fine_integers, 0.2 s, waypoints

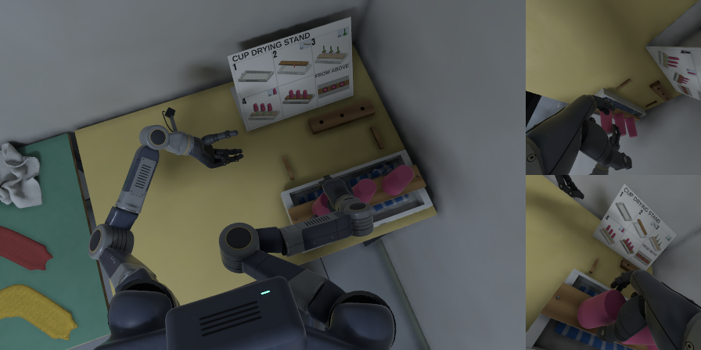R 423 -198 968, -3 -1 -100, 96 29 -3, 75, tips 15 2 124, 24 92 125, 6 92 125, -10 40 66, -21 39 59. L 555 84 1056, 22 -97 4, 22 9 97, 88, tips 15 5 124, 24 -98 126, 6 -98 125, -10 -40 66, -21 -39 60. Base. Camera 105 -23 2173, 31 2 -95, 5 -100 0
42279,-19761,96812,-18639,-25022,349,7489,1457,171,12435,2390,9167,12550,641,9155,12535,-1008,4014,6590,-2112,3867,5890,55528,8367,105611,14915,3491,-124,8821,1529,498,12432,2413,-9800,12552,601,-9845,12517,-977,-3999,6620,-2148,-3872,5986,0,0,0

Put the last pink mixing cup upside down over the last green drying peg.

42198,-19782,99476,-18643,-25020,343,7503,1455,208,12438,2381,9229,12545,635,9151,12536,-1013,4073,6571,-2060,3878,5930,55537,8367,105603,14920,3491,-123,8844,1536,490,12435,2409,-9820,12548,596,-9864,12516,-983,-4001,6559,-2128,-3869,5991,17,-10,-3
